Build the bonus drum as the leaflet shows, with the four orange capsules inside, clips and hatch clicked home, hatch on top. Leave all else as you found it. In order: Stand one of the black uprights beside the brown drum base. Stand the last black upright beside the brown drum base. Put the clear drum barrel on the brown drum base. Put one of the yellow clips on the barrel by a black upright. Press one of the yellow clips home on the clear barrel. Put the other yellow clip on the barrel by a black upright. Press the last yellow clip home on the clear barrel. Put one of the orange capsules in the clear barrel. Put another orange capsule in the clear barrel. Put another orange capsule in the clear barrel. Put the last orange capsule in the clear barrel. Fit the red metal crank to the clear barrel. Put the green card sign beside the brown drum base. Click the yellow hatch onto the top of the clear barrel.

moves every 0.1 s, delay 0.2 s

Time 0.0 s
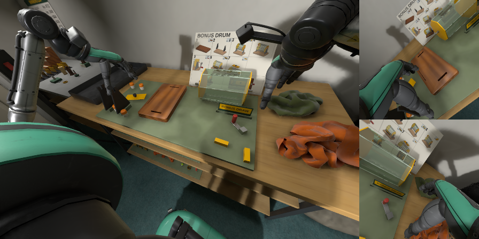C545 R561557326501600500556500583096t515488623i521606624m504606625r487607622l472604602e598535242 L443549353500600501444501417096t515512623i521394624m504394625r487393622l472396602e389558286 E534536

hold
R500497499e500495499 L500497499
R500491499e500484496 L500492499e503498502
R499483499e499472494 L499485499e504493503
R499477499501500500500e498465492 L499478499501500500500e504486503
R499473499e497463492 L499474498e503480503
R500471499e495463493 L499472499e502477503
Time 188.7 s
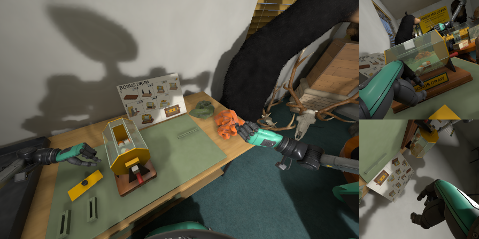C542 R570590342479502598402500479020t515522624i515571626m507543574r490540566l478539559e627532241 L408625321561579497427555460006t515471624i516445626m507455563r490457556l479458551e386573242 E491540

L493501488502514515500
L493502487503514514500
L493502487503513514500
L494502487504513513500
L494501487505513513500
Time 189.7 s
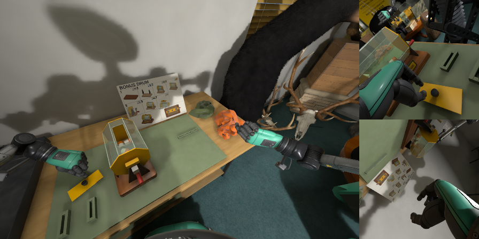C542 R570590342479502598402500479020t515522624i515571626m507543574r490540566l478539559e627532241 L399628307512599494401512508006t515471624i516445626m507455563r490457556l479458551e378563237 E491540

L497501494503506506500
L499500496501503503500
hold
L500500500
hold
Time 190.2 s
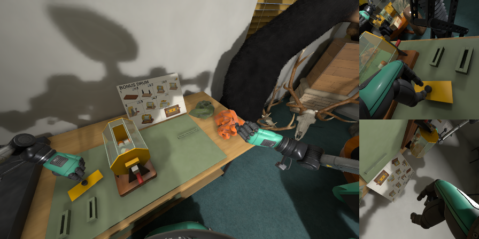C542 R570590342479502598402500479020t515522624i515571626m507543574r490540566l478539559e627532241 L396629304500600500402500520006t515471624i516445627m507455563r490457556l479458551e376559233 E491540

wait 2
Lt500501500i499495501m500500501
Lt500510502i500487502m500504511r500500501
Lt500521502i501466501m498494539r500501502l500501501
Lt500533500i503459498m499468557r500501504l500500503
Lt501528498i506466497m499443548r500502508l501502506
Lm500451523l500501504
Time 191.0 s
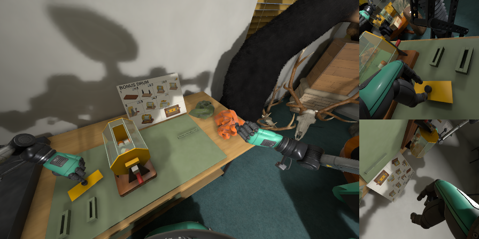C542 R570590342479502598402500479020t515522624i515571626m507543574r490540566l478539559e627532241 L396629304500600500402500520020t515480626i516432629m507459578r490457557l479458551e376559233 E491540

Lt500511497i505487496m502473504
Lm501485500r500500502l500500502
Lm501490500r500500502l500500502
hold
Ll500500501
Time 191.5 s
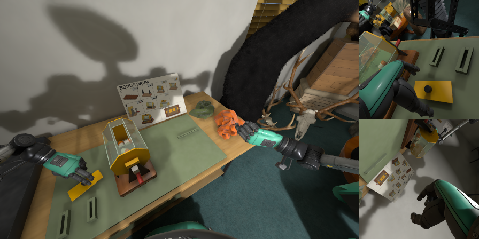C542 R570590342479502598402500479020t515522624i515571626m507543574r490540566l478539559e627532241 L396629304500600500402500520096t515511623i523398626m506400626r490459565l478460557e376559233 E491540

hold
hold
Ll500501501
hold
hold
hold
Ll501500500
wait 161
L500506500t500490502i500504501m500504500
L501513500501501500500t500484502i500510501m500510500e501502503
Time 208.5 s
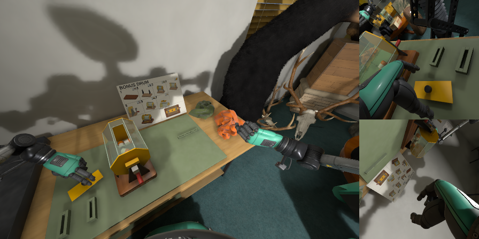C542 R570590342479502598402500479020t515522624i515571626m507543574r490540566l478539559e627532241 L396629304500600500402500520096t515512623i523396625m506394625r490459566l479461559e376559233 E491540

L502519500t500483501i500511500m500512500
L501521500t500488500m500512500
L501520499t500489500i500507499m500512500
L500515499500500501500t500487500i500511500m500512500
L500508499t500491500i500512500m500512500
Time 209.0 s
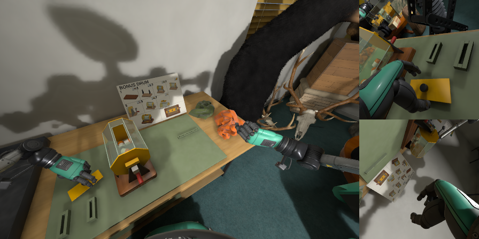C542 R570590342479502598402500479020t515522624i515571626m507543574r490540566l478539559e627532241 L397637304500600500402500521070t515493624i523408625m506408625r490459566l479461559e377561234 E491540

Li500512500m500512500
Lt500498500i500510500m500510500
Lt500498500i500505500m500505500
Lt500497500i500503500m500503500
Lt500497500
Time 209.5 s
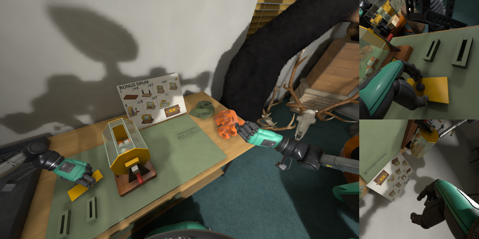C542 R570590342479502598402500479020t515522624i515571626m507543574r490540566l478539559e627532241 L397640304499600500402499521042t515483624i523426626m506426625r490459566l479461559e378563235 E491540

Li500503500m500503500
Lt501490498i500507499m500506498r500500498l500500498
Lt502481496i499511498m500511497r500500497l500500497
Lt502475493i499513497m500513496
Li499510497m500510497r500500497l501500497
Lt501485495i499510497m500510497r500500497
Ll501499498
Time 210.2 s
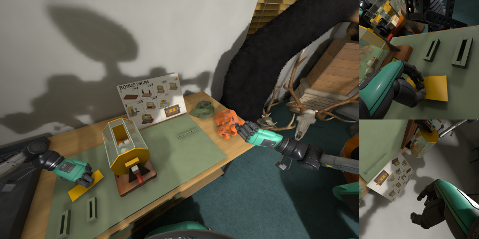C542 R570590342479502598402500479020t515522624i515571626m507543574r490540566l478539559e627532241 L397640304499600500402499521015t516466622i523436624m506436623r490459564l479461557e378563235 E491540

Lt501484495i499510498m499510497r499500497l500500498
Lt501483494i499510498m499511497l500500498
Lt501481494i499511498r500500497l500500498
Lt501480493i499511497m500512496r500499497l500499498
hold
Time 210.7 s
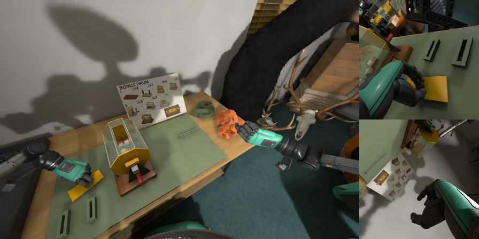C542 R570590342479502598402500479020t515522624i515571626m507543574r490540566l478539559e627532241 L397640304499600500402499521014t516467623i523439624m506438624r490460560l479461553e378563235 E491540

L500492501
L500482501
L503467503500498500500t501479492r500499499l500499499
L506455505500495500500
L510448508500491500500
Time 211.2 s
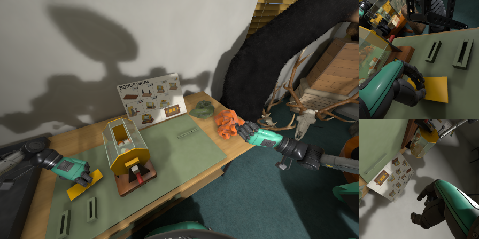C542 R570590342479502598402500479020t515522624i515571626m507543574r490540566l478539559e627532241 L397636304499600500402499521013t516467623i524440625m506438625r490459557l479460551e377562234 E491540

L514447510500488499500
L516447512500486499500
L516447512500486500500
L518449513500485500500
L520452515501483500500
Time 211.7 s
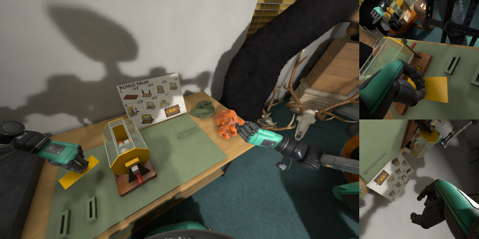C542 R570590342479502598402500479020t515522624i515571626m507543574r490540566l478539559e627532241 L402614307499600500400499507013t516467623i524440625m506438625r490458556l478459551e373552230 E491540

L523460516500481499500
L524468517500481499500
L524476517500481500500
L524481517500481500500e500498506
L525487517500481500500
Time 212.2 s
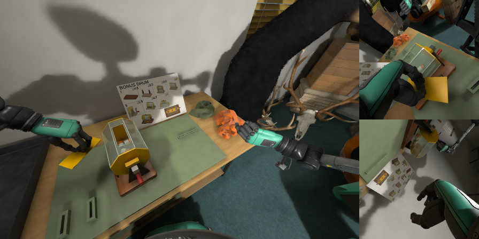C542 R570590342479502598402500479020t515522624i515571626m507543574r490540566l478539559e627532241 L412590314499600500403499477013t516467623i524440625m506438625r490458556l478459551e372547230 E491540

L524491517500480500500
L524496516500480500500t502479492i498511496m499513494r499499500
L523498516501481500500
L524499516501481500500
L524500516500481500500
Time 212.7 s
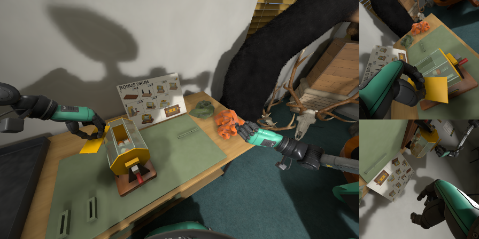C542 R570590342479502598402500479020t515522624i515571626m507543574r490540566l478539559e627532241 L426582323498600499419498442013t516467623i524440625m506438625r490458556l478459551e373549236 E491540

L523500515500481500500
L521500514500482500500
L517499511500485500500
L512499508500490500500
L507499504500494500500
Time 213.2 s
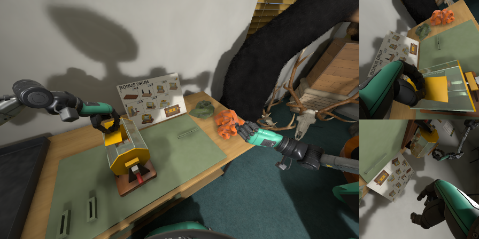C542 R570590342479502598402500479020t515522624i515571626m507543574r490540566l478539559e627532241 L438582331498600500443499418012t516467623i524440625m505438625r489457556l478459551e377554245 E491540

L503500502
hold
hold
hold
L498507499502500499500
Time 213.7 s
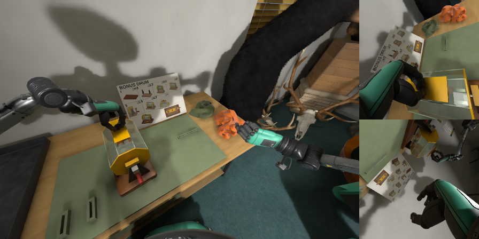C542 R570590342479502598402500479020t515522624i515571626m507543574r490540566l478539559e627532241 L442582333498600499451499413012t516467623i524440625m505438625r489457556l478459551e379556249 E491540

L497513498503500497500
L497512498
L498506499501501498500
hold
L500501500
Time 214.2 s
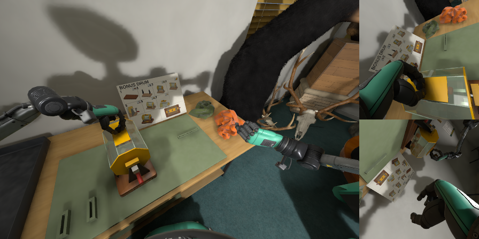C542 R570590342479502598402500479020t515522624i515571626m507543574r490540566l478539559e627532241 L441586333501600502451502413012t516467623i524440625m505438625r489457556l478459551e378556245 E491540

hold
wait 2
L501501500
L502503500500500501500
L502505500
L501505500
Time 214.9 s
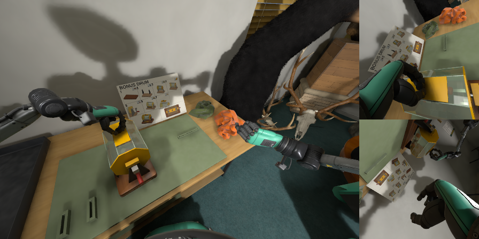C542 R570590342479502598402500479020t515522624i515571626m507543574r490540566l478539559e627532241 L441587333502600502451503413012t516467623i524440625m505438625r489457556l478459551e378556244 E491540

L500505499
L499506499
L499508499
L500499500
hold
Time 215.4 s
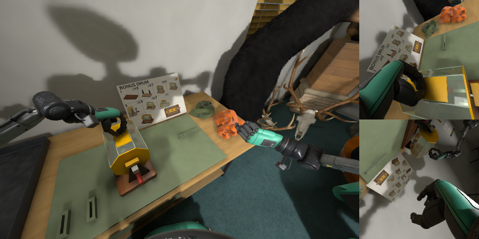C542 R570590342479502598402500479020t515522624i515571626m507543574r490540566l478539559e627532241 L441589333501600503451503413012t516467623i524441625m505438624r489457556l478459551e378557245 E491540

hold
hold
hold
hold
L500501500
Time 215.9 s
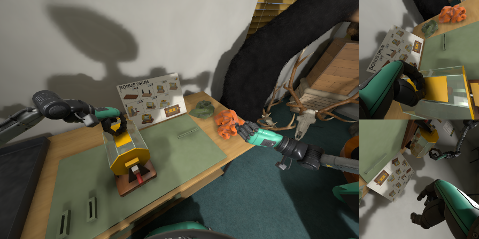C542 R570590342479502598402500479020t515522624i515571626m507543574r490540566l478539559e627532241 L441588333501600502451502413012t516467623i524441625m505439624r489457556l478459551e378557245 E491540

L499503500
L499506500
L499508499
L500510499
L499512499
L499514499t503480493i497511496m501513494
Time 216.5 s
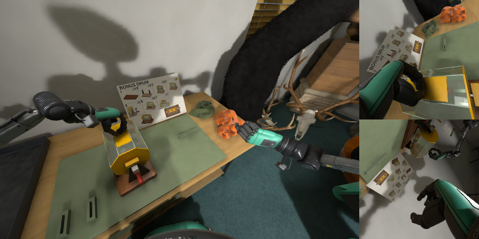C542 R570590342479502598402500479020t515522624i515571626m507543574r490540566l478539559e626532241 L441589333501600503451503413012t516466623i524441625m505439624r489457556l478459551e378557245 E491540

L499516499t501480493i498510497m501511496
L499500501500500500500
L499500500499500500500
hold
hold
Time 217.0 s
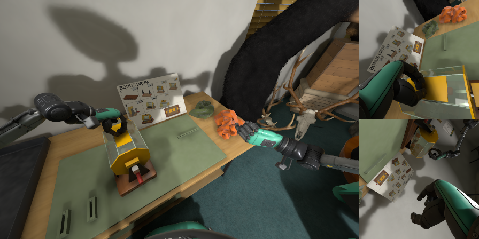C542 R570590342479502598402500479020t515522624i515571626m507543574r490540566l478539559e626532241 L441589333501600504451504413012t517467623i524441625m506438625r489457556l478459551e378557245 E491540

hold
hold
L500502500499500500500t501481493i497509496
L500502499t500491497i499504498m500505498
Lt500501500i501500500m500499500
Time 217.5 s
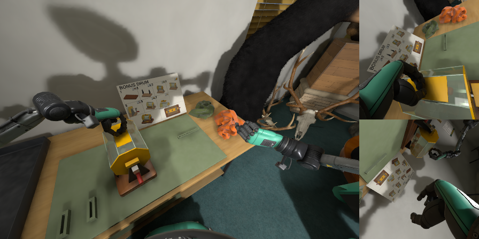C542 R570590342479502598402500479020t515522624i515571626m507543574r490540566l478539559e627532241 L441589333502600503451504413012t517467623i525441625m506438625r489457556l478459551e378557244 E491540

Li501499500
Lt500502500i500498500m500498500
Lt500502500i499498500m500498500
Lt500504500i500496500m500496500
Lt499511500i500489500m500490500r500501502l500501501
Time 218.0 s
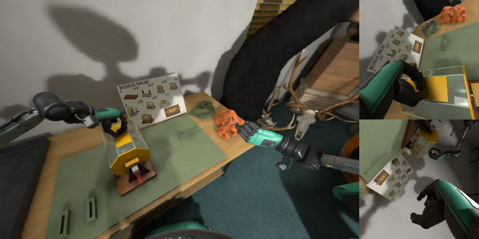C542 R570590342479502598402500479020t515522624i515571626m507543574r490540566l478539559e627532241 L442589333502600503451503413017t517469623i525439625m506436625r489457556l478459551e378557244 E491540

Lt498513501i499490500m500492500r500502506l500502505
Lt498513501i499491500m500493500r500501504l500501504
Lt498509501l501501506
L499494500i499497501m500497501r500500502
L499484500r500501505l501501504
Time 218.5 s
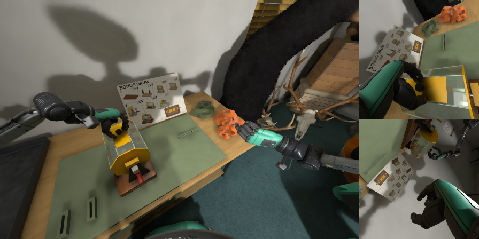C542 R570590342479502598402500479020t515522624i515571626m507543574r490540566l478539559e627532241 L441589333502600503451503413038t515481624i524428625m506427625r490459561l478460554e378557244 E491540

L489478498499499500500t501491499i500502500m500502500
L475479495499497500500t501498500i500501500m500501500
L460485493499495500500t501495499i500503499m500503499
L451491491499494500500t501485498i499508499m500508498r500500499l500499499
L449494490499494501500t500500501i500501500m500501500r500500501l500499500
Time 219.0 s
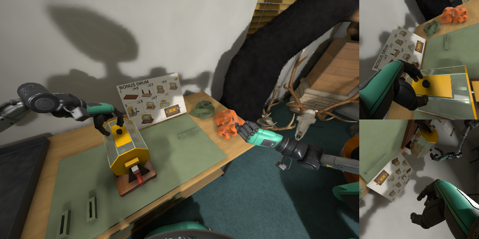C542 R570590341479502598402500479020t515522624i515571626m507543574r490540566l478539559e626532240 L436582332501600502452502412040t515481624i524426625m506426625r490460565l479461559e376554242 E491540

L452495490498495501500t499502501i501498501
L462496492499496501500m500496501
L472498495499497501500t500502500
L485498498499498500500
L494499499
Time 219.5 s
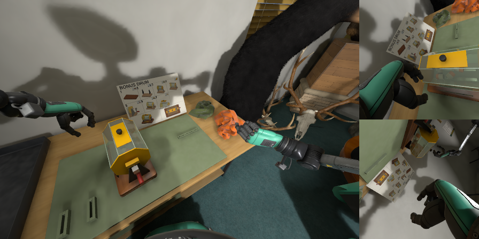C542 R570590342479502598402500479020t515522624i515571626m507543574r490540566l478539559e627532241 L414579328500600499460500408036t515479625i524428626m506428625r490460566l478460559e372543229 E491540

hold
hold
hold
hold
hold
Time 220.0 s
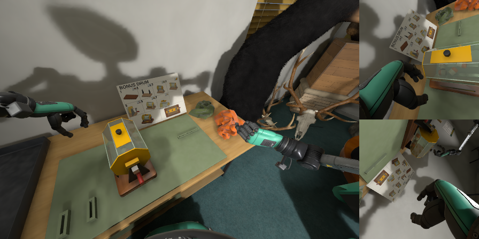C542 R570590342479502598402500479020t515522624i515571626m507543574r490540566l478539559e627532241 L409579327500600499463499407038t515479625i524427626m506427625r490460566l478460559e371541227 E491540

hold
hold
L500500500
hold
hold
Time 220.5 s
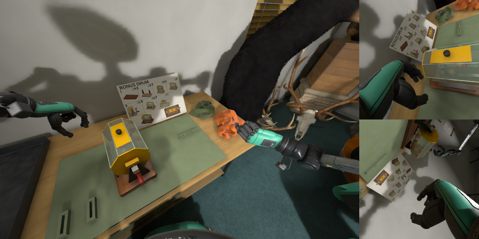C542 R570590342479502598402500479020t515522624i515571626m507543574r490540566l478539559e627532241 L409579327500600499463499407038t515479625i524427626m506427625r490460566l478460559e371541227 E491540

done
